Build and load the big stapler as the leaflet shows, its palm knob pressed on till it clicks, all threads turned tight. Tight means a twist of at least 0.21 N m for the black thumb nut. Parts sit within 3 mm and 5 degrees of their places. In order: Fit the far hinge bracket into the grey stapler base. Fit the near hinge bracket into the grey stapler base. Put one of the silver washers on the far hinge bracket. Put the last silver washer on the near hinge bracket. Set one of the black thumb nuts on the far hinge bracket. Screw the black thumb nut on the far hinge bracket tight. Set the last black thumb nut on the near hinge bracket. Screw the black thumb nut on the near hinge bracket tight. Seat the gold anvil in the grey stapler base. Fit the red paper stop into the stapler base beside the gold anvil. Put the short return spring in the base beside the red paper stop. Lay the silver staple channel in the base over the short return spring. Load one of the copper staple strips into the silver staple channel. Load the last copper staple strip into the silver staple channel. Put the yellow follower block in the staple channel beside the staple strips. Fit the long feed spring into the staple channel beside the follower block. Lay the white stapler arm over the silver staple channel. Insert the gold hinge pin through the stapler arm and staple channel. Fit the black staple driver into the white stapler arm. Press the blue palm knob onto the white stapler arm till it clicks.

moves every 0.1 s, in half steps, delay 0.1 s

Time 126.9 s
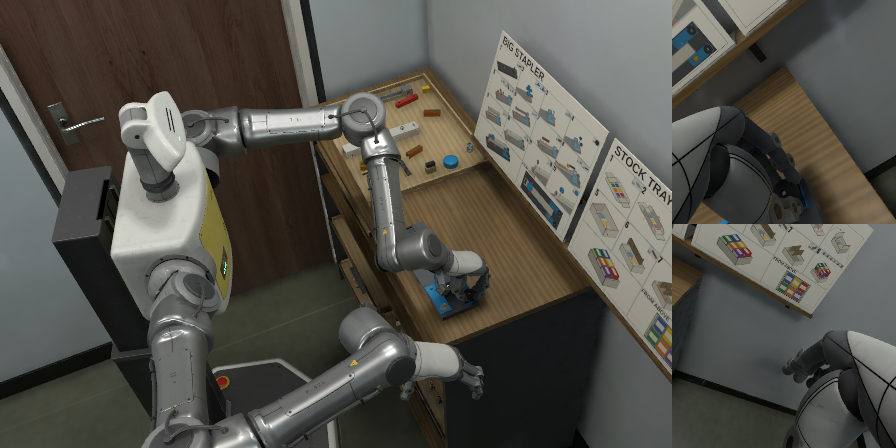C548 R503802412500600500600500509104t509490633i525612635m507613635r489613631e408750358 L527854502500600501406500467014t516464633i527438634m505430635r489453560e474776574

Lt502465483m500522489
Lt502465483
Lt502465483
L496498503500500500500t501466483
Lt501466483
L497496505t501466484
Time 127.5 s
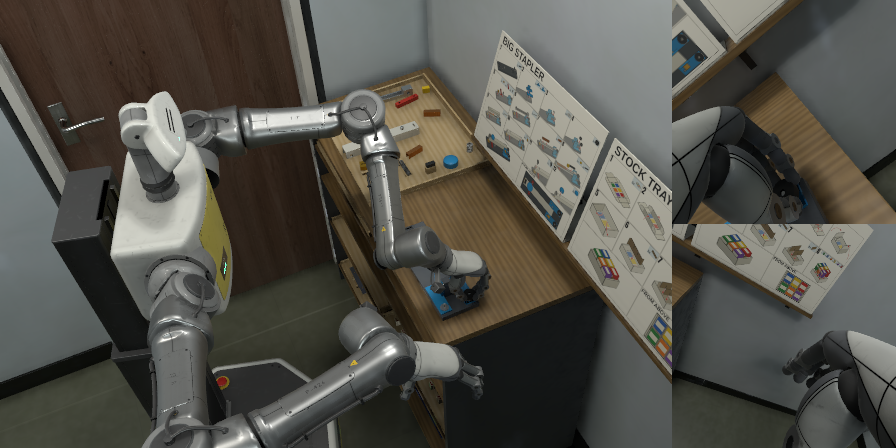C548 R503802413500600500600500509104t509490633i525612635m507613635r489613631e408750358 L527854501501600501405501468013t516463633i526439634m504430635r489453560e474776574

Lt500467484m502524488
L498498500500500500500t500467484
L496498501t500466484m499522490
Lt501464483i497513495m492525489
Lt501464483m493526488
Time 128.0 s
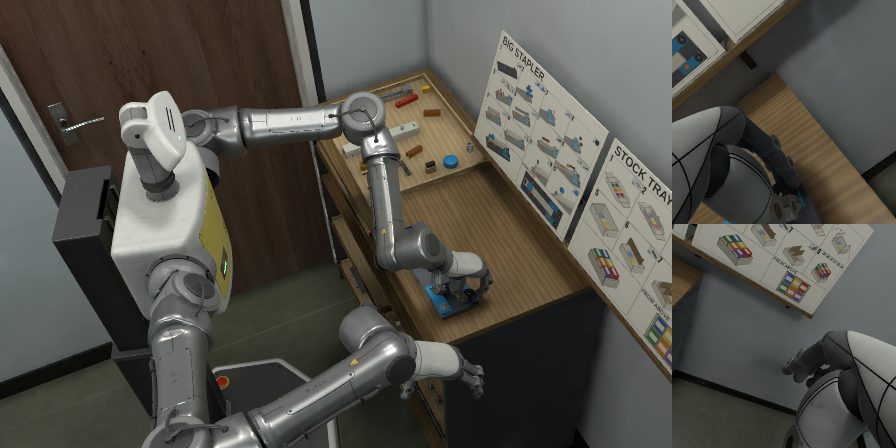C548 R503802413500600500600500509104t509490633i525612635m507613635r489613631e408750358 L527854501501600500405501468010t517462632i525442633m510429635r489453560e474776573

Lt499469485i498511495m500529485
Lt503471484i498512494m505525488
hold
Li496512495m497523490
L496498509t506473485i496511495m494521490
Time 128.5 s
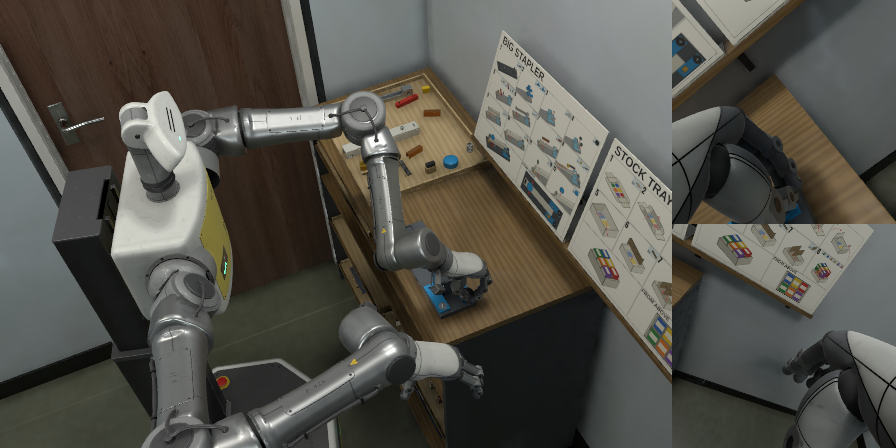C548 R503802413500600500600500509104t509490633i525612635m507613635r489613631e408750358 L527854500501600500405501469000t518453630i526446632m512434635r489453560e474776574

L497498515500500500500t503485492i498505498m495515493r500501502
L495498519t499508501i500490502m499500498r500503507
L495498519500500502500t496524503i500478503m500489500r500501507
Lt495526504m500488501r500501506
Lt495527504i500487501m498489501r500501505
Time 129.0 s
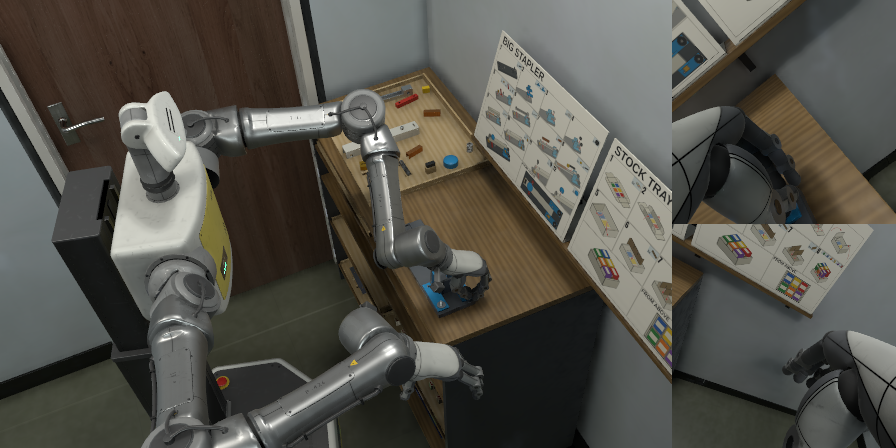C548 R503802412500600500600500509104t509490633i525612635m507613635r489613631e408750358 L528854502500600500405500470013t517460630i527430636m508430634r489455567e474775576

Lt496521503m498496500
Lt499504501i499499500m499500500
Lt501495500
Lt501493500
Lt501495500i500501500
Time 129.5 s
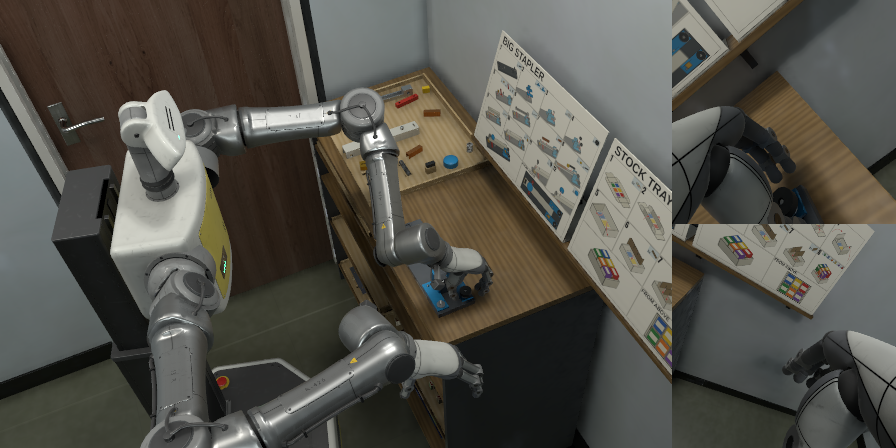C548 R503802413500600500600500509104t509490633i525612635m507613635r489613631e408750358 L527854503500600500405500469039t514479634i526422636m507424635r489457571e474776576

hold
L498494502t500498500
L498472502
L496446509
L488430535500492500500e496456533
